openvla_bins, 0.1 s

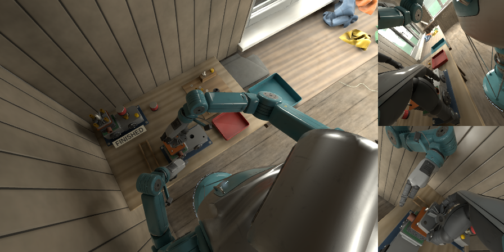R -52 47 774, 3 35 94, -88 45 -14, 67, tips 15 6 124, 21 88 125, 4 88 125. L -46 200 802, 3 35 94, -67 70 -24, 64, tips 15 7 124, 15 -100 125, 7 -44 75. Base. Camera 993, -3 -35 -94

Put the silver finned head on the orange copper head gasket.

125 131 134 128 127 126 139 128 128 128 128 128 128 128 128 128 128 128 128 128 128 128 172 128 128 128 128 128 128 128 128 128 128 128 128
